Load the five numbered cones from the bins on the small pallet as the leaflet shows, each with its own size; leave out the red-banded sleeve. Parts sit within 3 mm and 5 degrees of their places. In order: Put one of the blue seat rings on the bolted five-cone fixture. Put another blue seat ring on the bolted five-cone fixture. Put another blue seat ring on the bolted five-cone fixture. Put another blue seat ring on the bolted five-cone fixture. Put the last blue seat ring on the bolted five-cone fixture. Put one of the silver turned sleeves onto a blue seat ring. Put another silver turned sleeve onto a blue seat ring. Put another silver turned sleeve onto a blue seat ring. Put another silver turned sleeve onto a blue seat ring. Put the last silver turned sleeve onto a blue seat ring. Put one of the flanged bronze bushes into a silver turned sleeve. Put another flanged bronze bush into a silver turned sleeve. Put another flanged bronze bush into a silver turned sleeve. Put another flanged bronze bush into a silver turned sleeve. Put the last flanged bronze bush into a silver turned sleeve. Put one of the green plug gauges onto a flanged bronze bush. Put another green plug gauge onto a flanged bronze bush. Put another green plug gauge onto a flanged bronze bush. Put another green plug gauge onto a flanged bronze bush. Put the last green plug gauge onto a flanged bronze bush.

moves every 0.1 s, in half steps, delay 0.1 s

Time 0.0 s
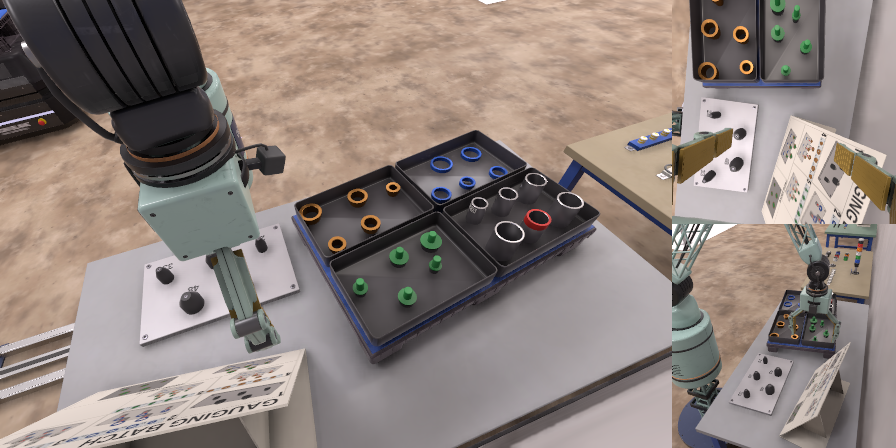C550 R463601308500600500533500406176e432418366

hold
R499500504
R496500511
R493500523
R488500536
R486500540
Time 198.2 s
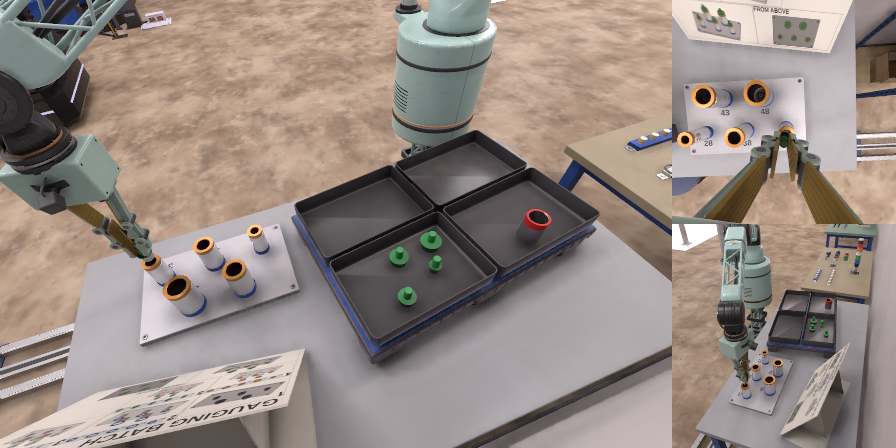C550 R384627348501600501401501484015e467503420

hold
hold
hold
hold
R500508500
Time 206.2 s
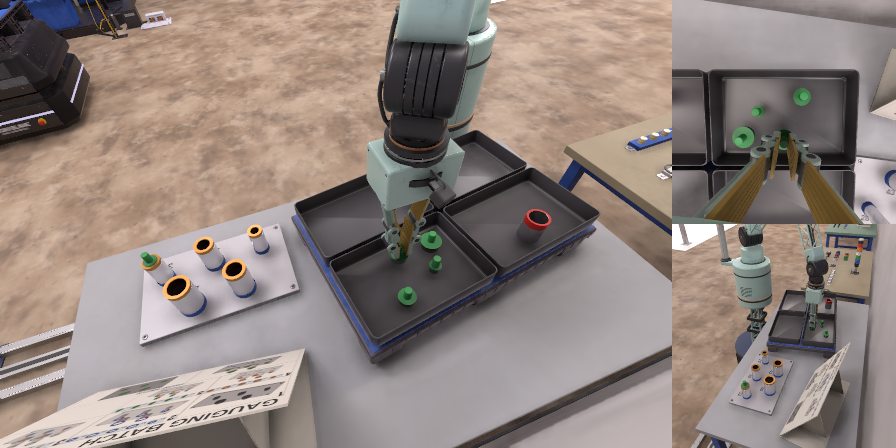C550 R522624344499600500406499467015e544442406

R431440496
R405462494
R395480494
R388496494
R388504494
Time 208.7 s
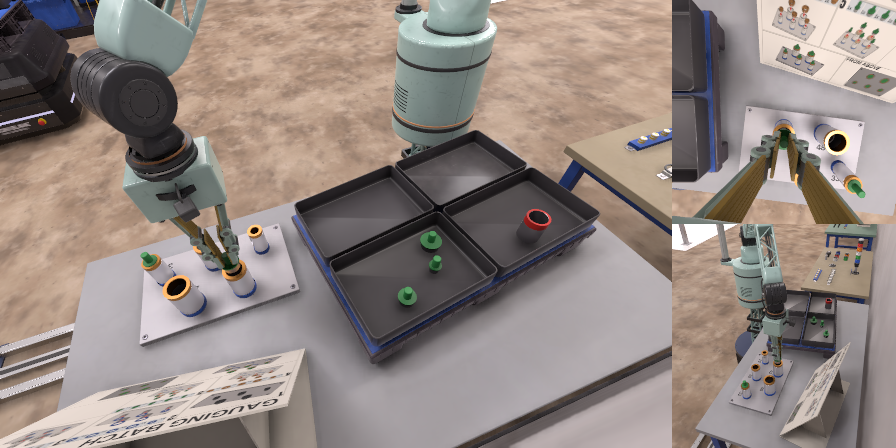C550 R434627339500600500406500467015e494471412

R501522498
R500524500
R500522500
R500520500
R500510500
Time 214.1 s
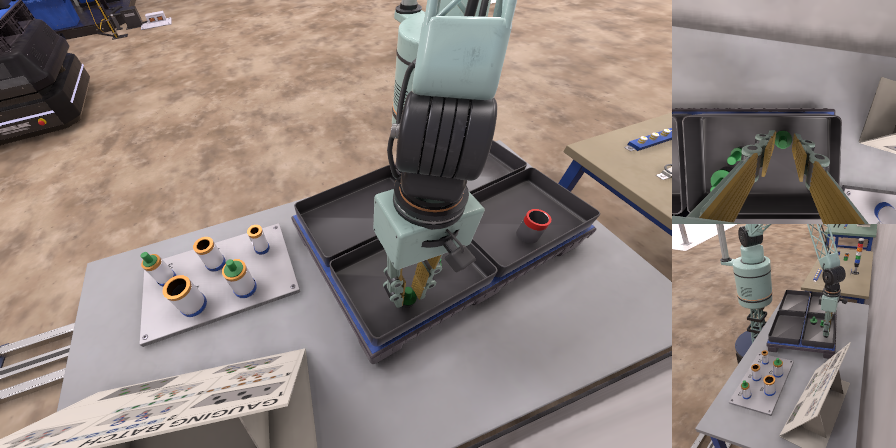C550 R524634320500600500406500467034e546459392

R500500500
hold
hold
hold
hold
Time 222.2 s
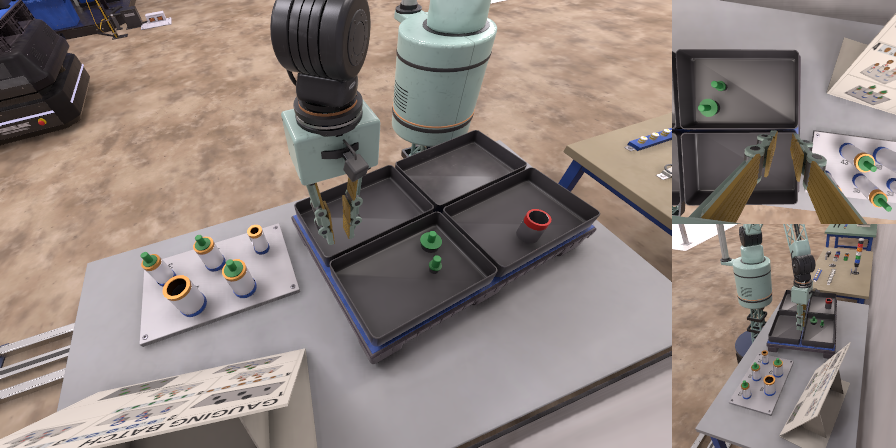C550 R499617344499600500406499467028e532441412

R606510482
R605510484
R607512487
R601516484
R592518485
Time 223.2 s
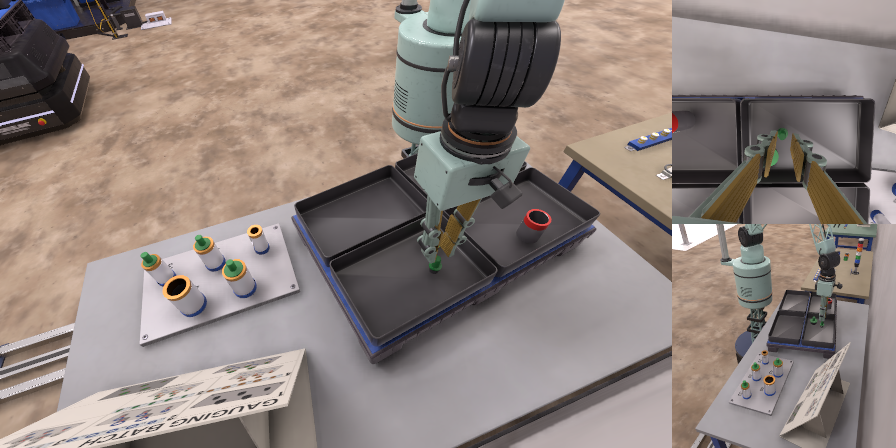C550 R541626338499600500406499467028e557443402

hold
hold
hold
hold
R500508500
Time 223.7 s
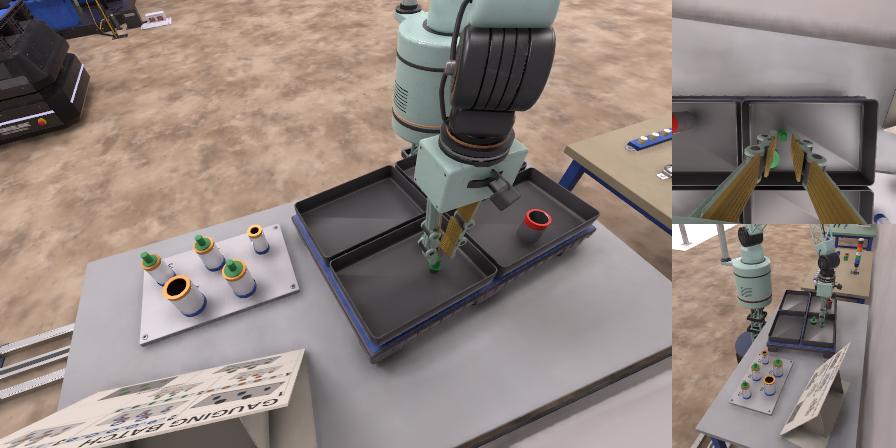C550 R541626338500600500406500467028e556443401

R501518498
R501530498
R500534500
R500528500
R500518500
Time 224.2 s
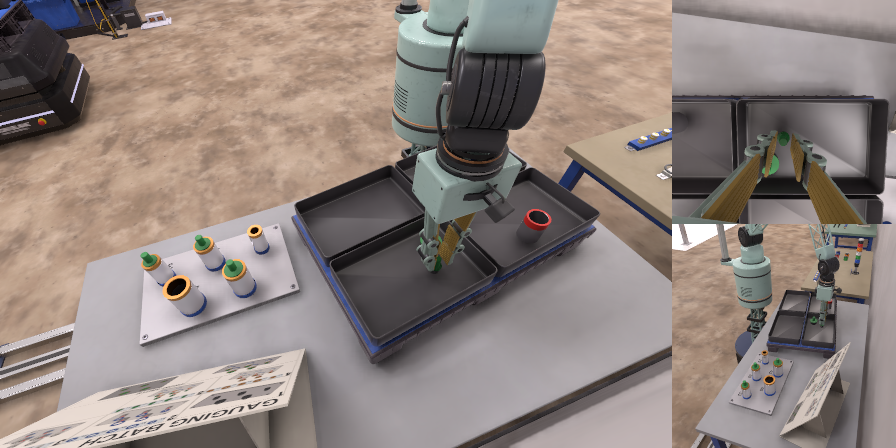C550 R541633337500600500406500467028e555448398

R500508500
hold
hold
R500498500500500500472
hold
hold
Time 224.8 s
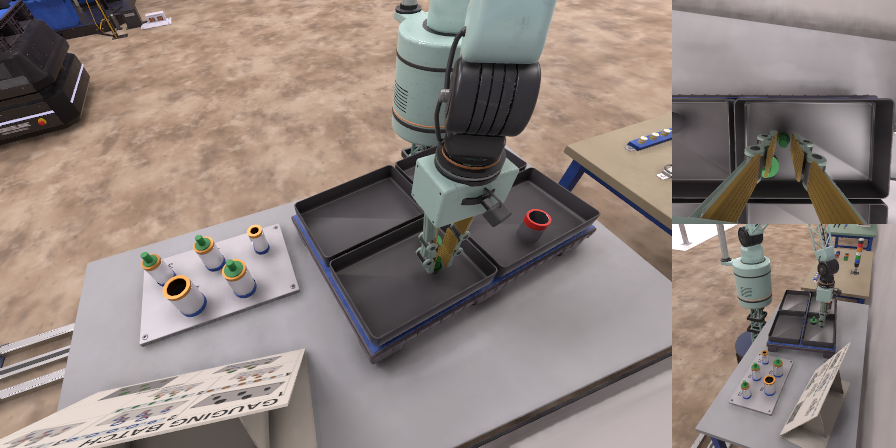C550 R541634337500600500406500467025e555449397

hold
hold
hold
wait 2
R500490500
R500476500
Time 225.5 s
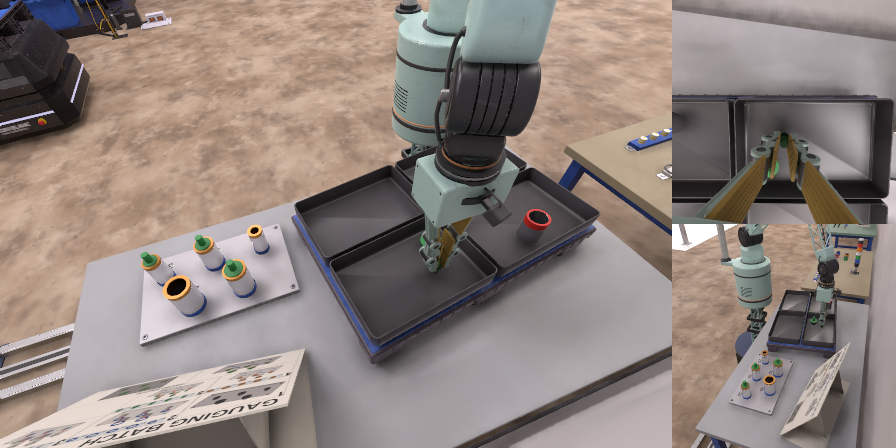C550 R541634337500600500406500467014e555448398

R497456501
R492444503
R470442510
R444452516
R418468523
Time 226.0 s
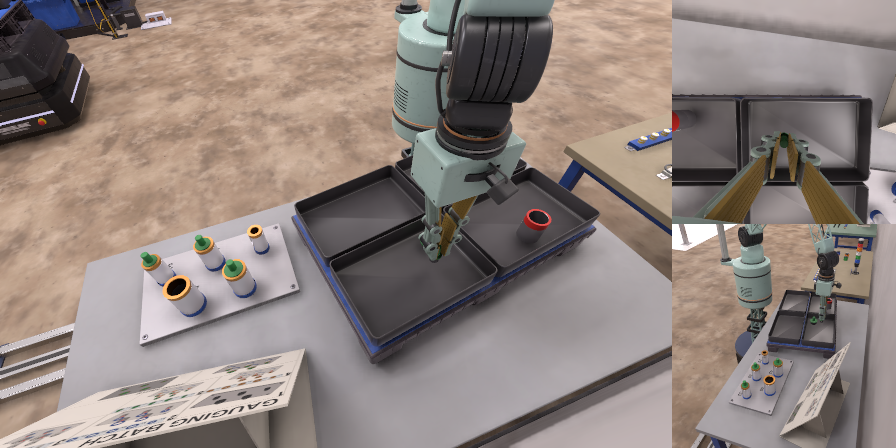C550 R537621339500600499406500467014e553439406

R403480528
R397490530
R396496529
R396500529
R397502532
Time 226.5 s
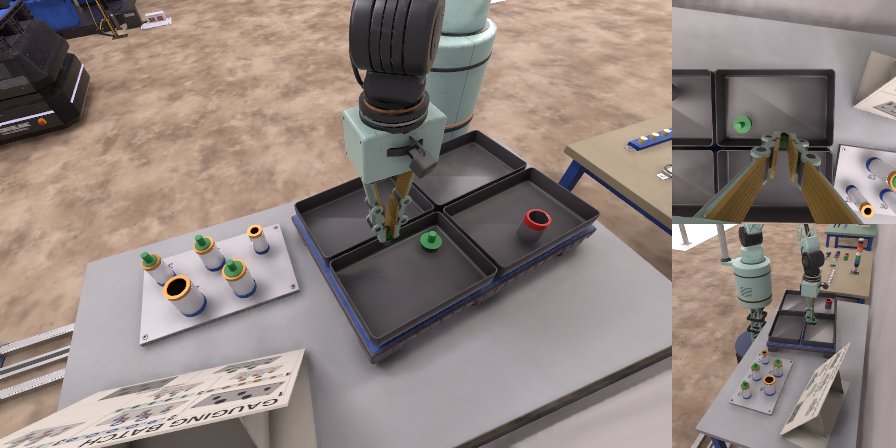C550 R510617347502600500406501467014e535439413

R397502532
R397502530
R397502530
R397502530
R396502529
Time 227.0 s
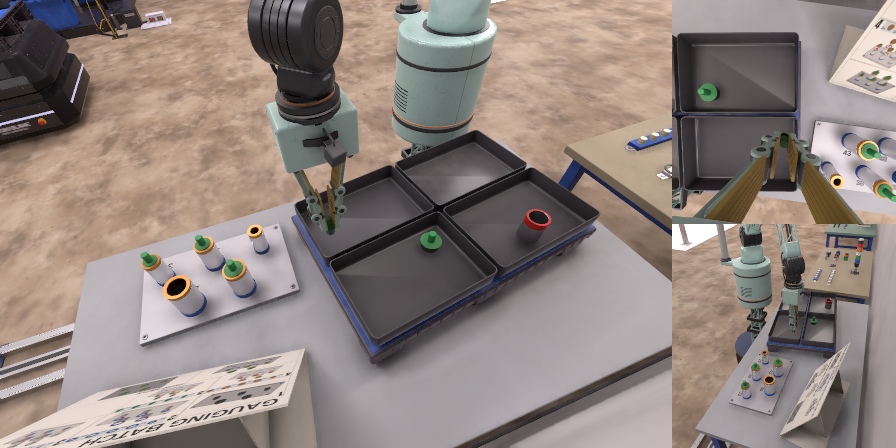C550 R482618355502600500406502467014e518442419

R397504532
R397506530
R399510531
R403518528
R412524525
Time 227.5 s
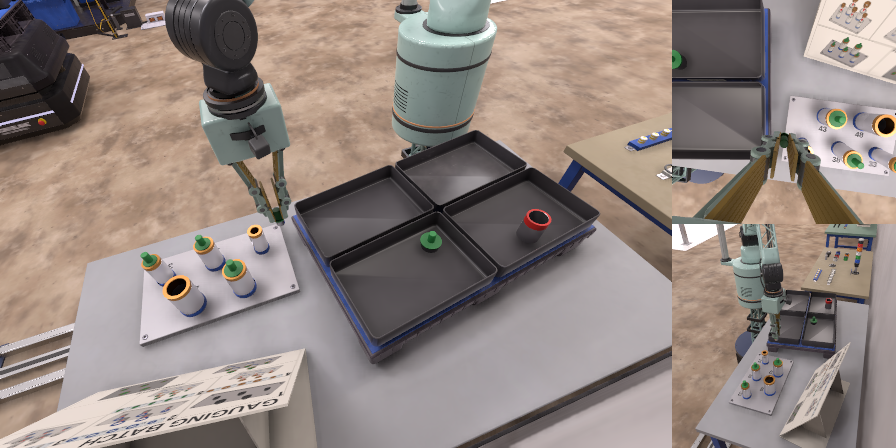C550 R451620364502600500406502467014e501448425

R434532519
R456534513
R479532504
R493522501
R500510500
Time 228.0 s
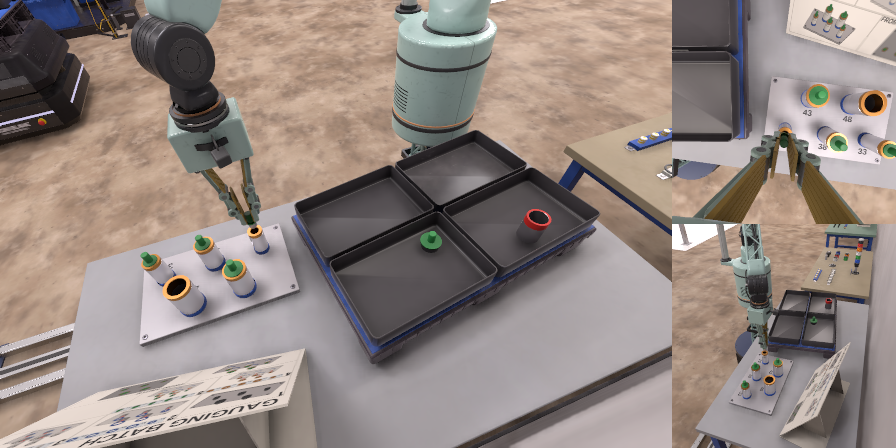C550 R440627368501600500406501467014e493455425

hold
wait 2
R500500500
hold
hold
R500506500
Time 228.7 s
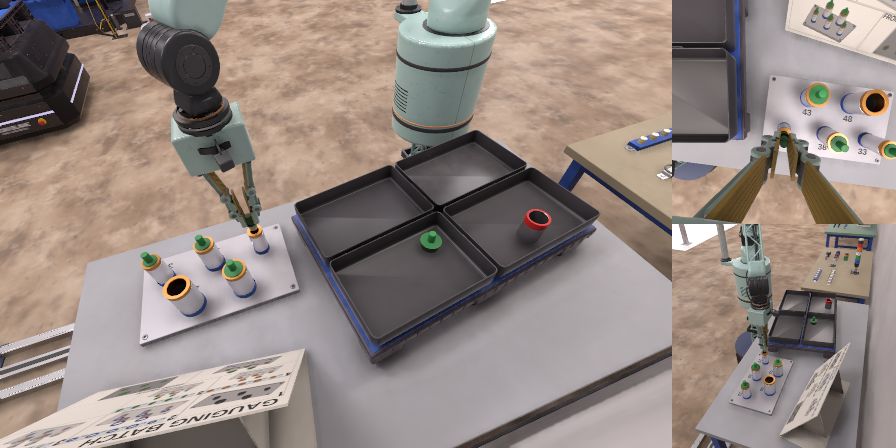C550 R440628368500600500406500467014e494455425

R499516502
R499524502
R500524500
R500522500
R500518500
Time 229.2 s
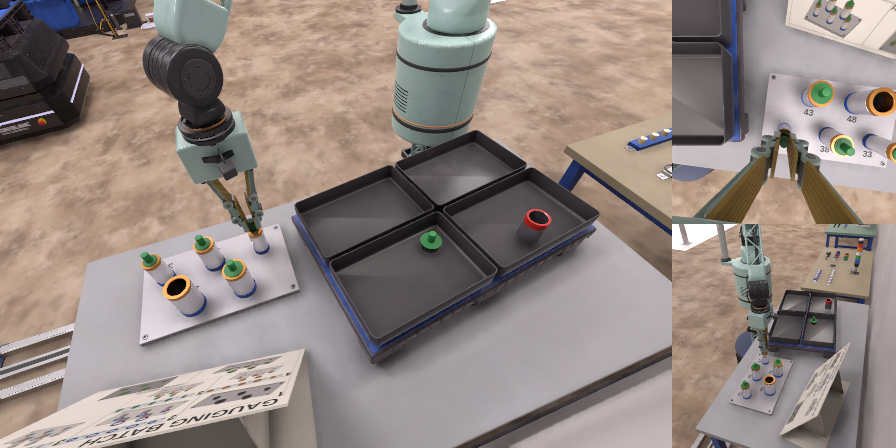C550 R440634368500600500406500467014e492459423

R500512500
hold
hold
R500502500500500500514
hold
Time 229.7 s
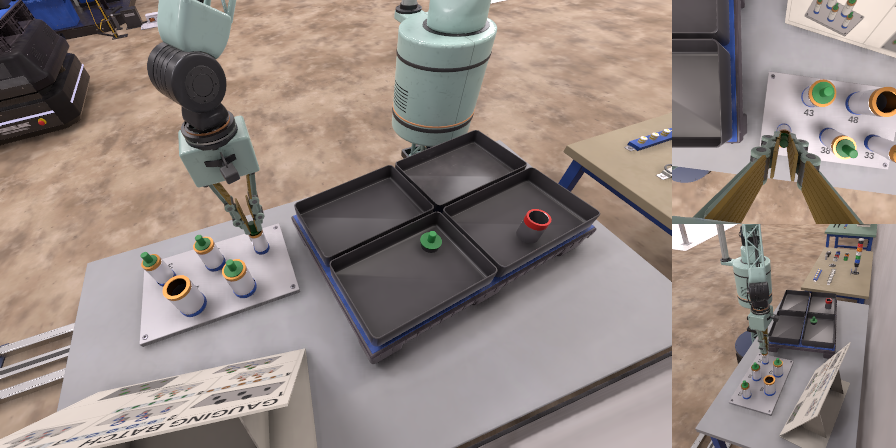C550 R440635368500600500406500467014e492460423

hold
R500502500
hold
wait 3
R500490500
R500476500
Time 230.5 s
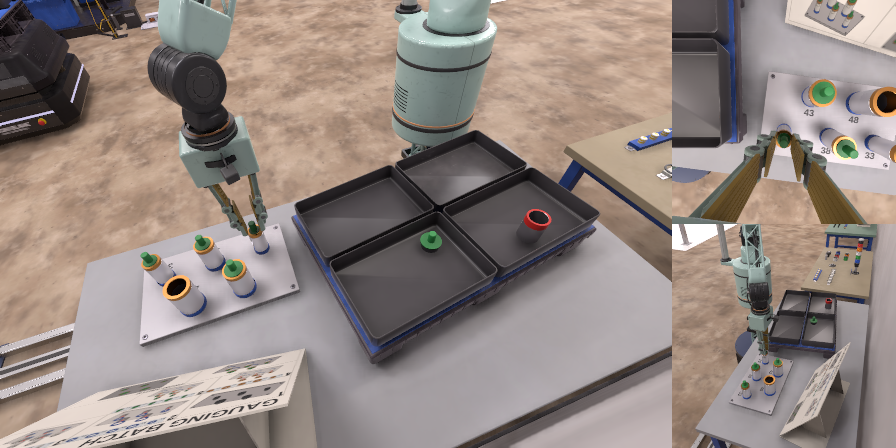C550 R440635368500600500406500467029e492459423

R502458501
R507446499500500500515
R526444495
R552454493
R578468488
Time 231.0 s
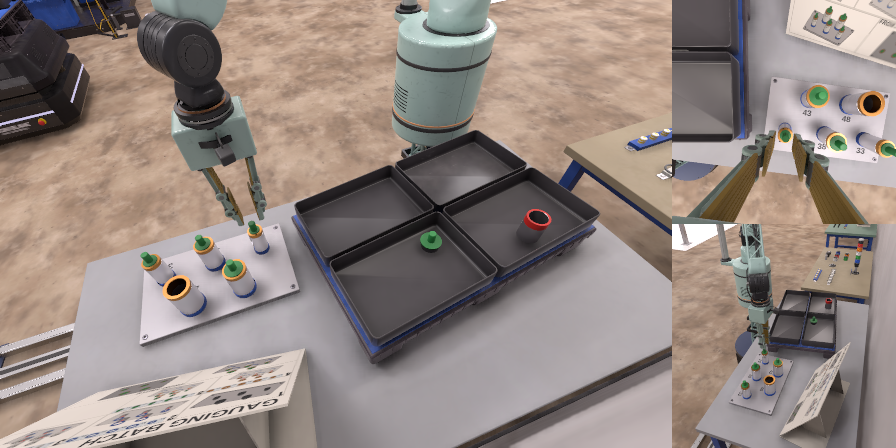C550 R446622367500600499406499467044e499449426

R594478486
R600488486
R602494487
R603500485
R603504485
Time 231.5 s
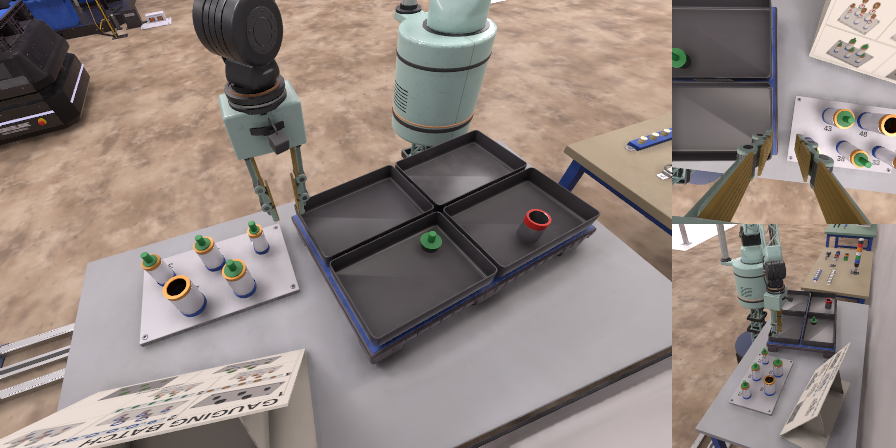C550 R470619364499600500406498467044e515441422

R603504485
R604504488
R603502485
R603502485
R602502487
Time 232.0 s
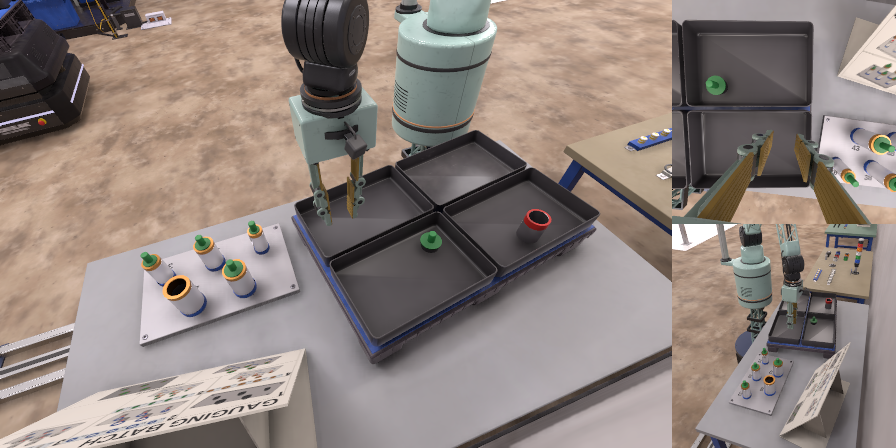C550 R501620359498600500406498467044e532436417

R602504487
R602506487
R601508484
R596510487
R587512487
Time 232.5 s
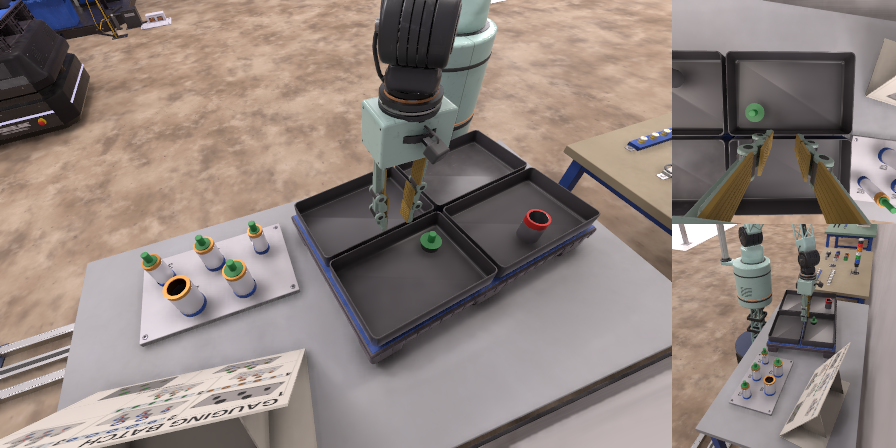C550 R526621356498600500406498467044e549435412

R571516490
R552518493
R532516496
R514514497
R504510500
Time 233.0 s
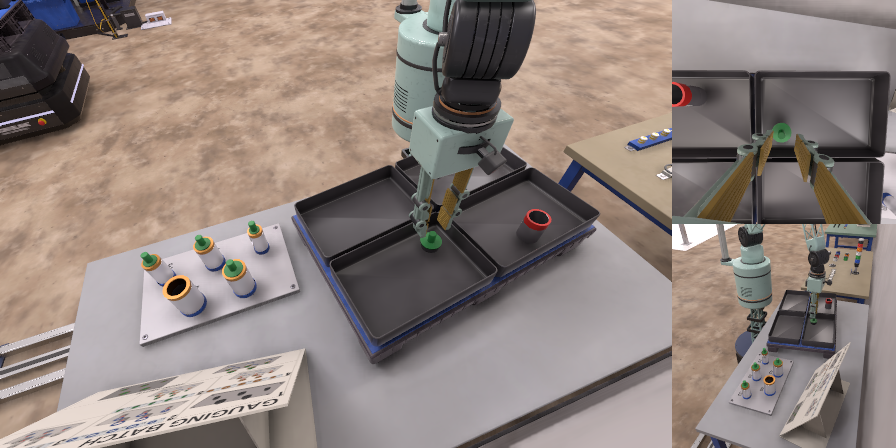C550 R542625353499600500406499467044e556437407

hold
hold
hold
hold
R501508498
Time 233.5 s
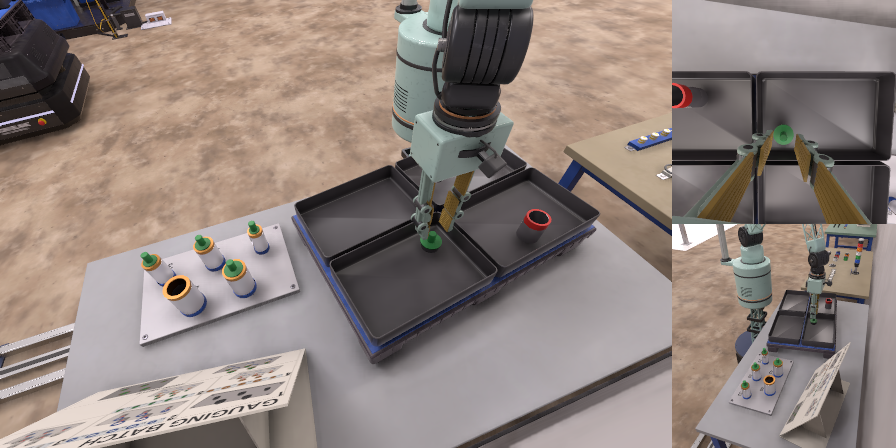C550 R542626353500600500406500467044e555437407

R501516498
R501528498
R500534500
R500530500
R500518500
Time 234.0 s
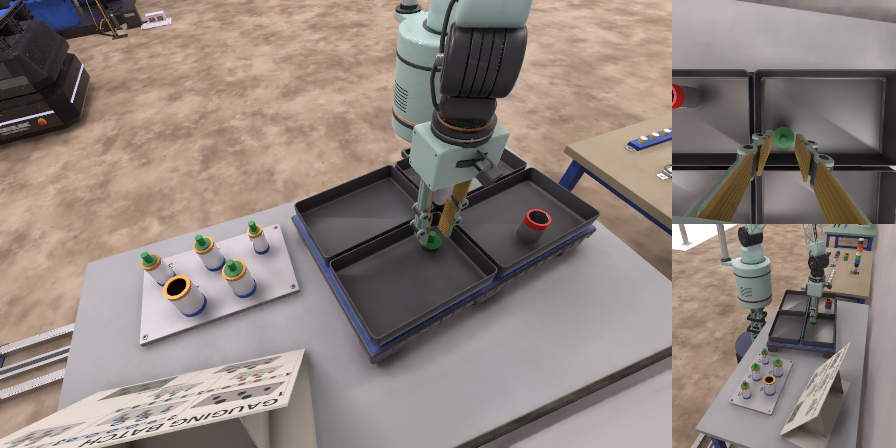C550 R542633353500600500406500467044e554442403

hold
R500502500
hold
R500500500500500500460
R500500500500500500460
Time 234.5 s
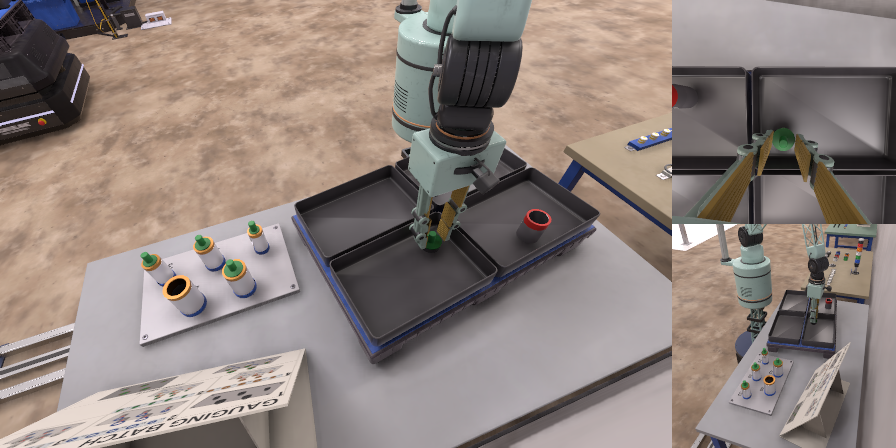C550 R542634353500600500406500467043e554443402

R500500500500500500460
R500500500500500500468
hold
hold
hold
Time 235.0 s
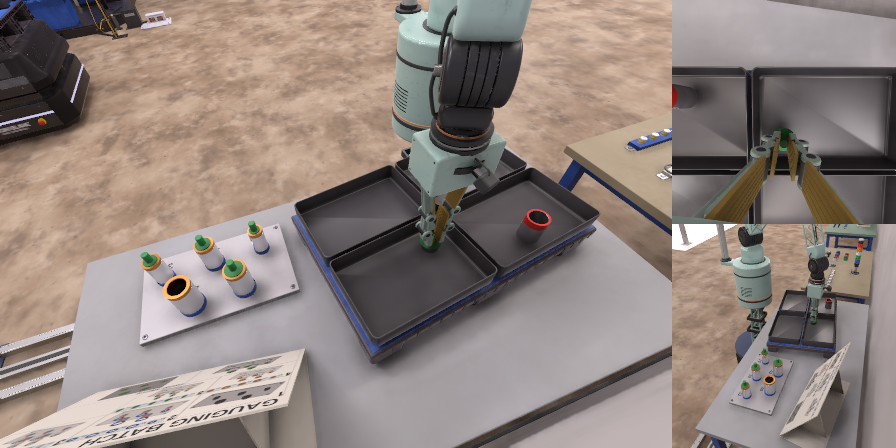C550 R542634353500600500406500467015e554443402

hold
R500490500
R500476500
R496454500
R488434497
R465426495
R442432490
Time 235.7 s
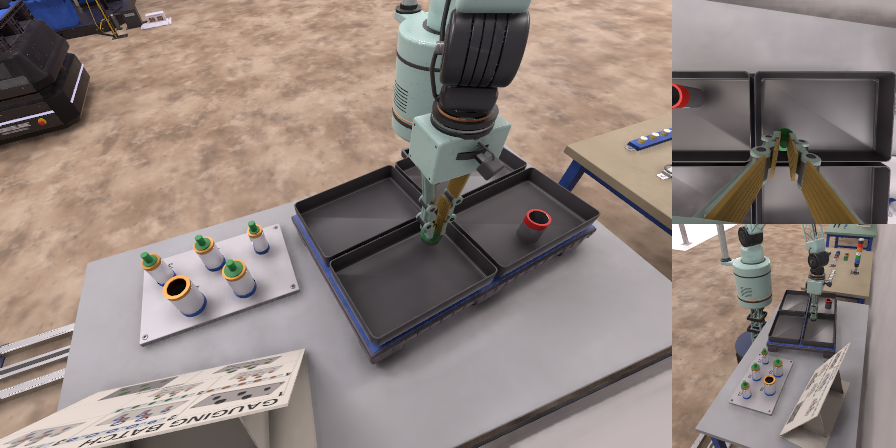C550 R540623353500600499406499467015e554434410

R420450485
R404468481
R398484481
R397492482
R395498482
